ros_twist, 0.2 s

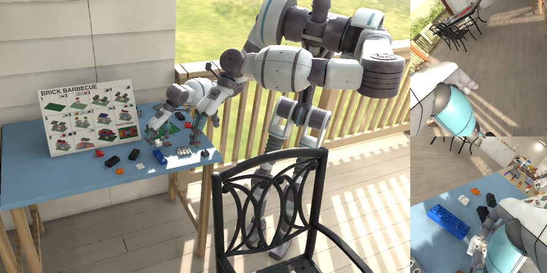R 488 -504 811, 5 -1 -100, 94 -34 5, 13, tips 25 34 133, 27 80 136, 9 54 82. L 682 -127 1126, 0 0 -100, -100 0 0, 119, tips 21 13 152, 30 -130 154, 6 -130 154. Base. Camera 1585 393 1803, -72 -42 -56, -54 84 7

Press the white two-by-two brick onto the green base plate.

right_twist: {linear: {x: 0.000, y: 0.001, z: 0.035}, angular: {x: 0.00, y: 0.00, z: 0.00}}
right_gripper: {position: 0.000}
right_thumb: {thumb_x: 0.000, thumb_y: 0.000, thumb_z: 0.000}
right_index: {index_x: 0.000, index_y: 0.000, index_z: 0.000}
right_middle: {middle_x: 0.000, middle_y: 0.000, middle_z: -0.007}
left_twist: {linear: {x: 0.000, y: 0.000, z: 0.000}, angular: {x: 0.00, y: 0.00, z: 0.00}}
left_gripper: {position: 0.119}
left_thumb: {thumb_x: 0.000, thumb_y: 0.000, thumb_z: 0.000}
left_index: {index_x: 0.000, index_y: 0.000, index_z: 0.000}
left_middle: {middle_x: 0.000, middle_y: 0.000, middle_z: 0.000}
cmd_vel: {linear: {x: 0.000, y: 0.000}, angular: {z: 0.00}}
